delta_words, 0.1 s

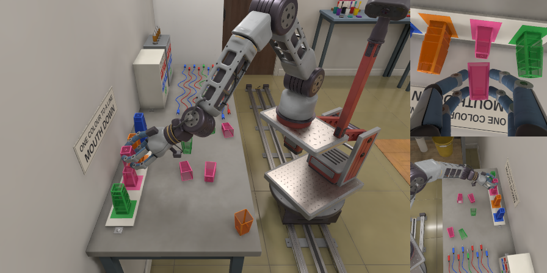R -233 541 612, -85 52 4, 3 14 -99, 34, tips 19 -24 146, 18 26 146, -18 23 147, -18 -23 147. Base. Camera 680, 0 61 79, 100 0 0

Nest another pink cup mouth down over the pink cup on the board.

R left 12 down 9 away 3 tipnear 6 cw 1 tipleft 4 close 14t500505499i500493498m500492498r500507498 B500500500
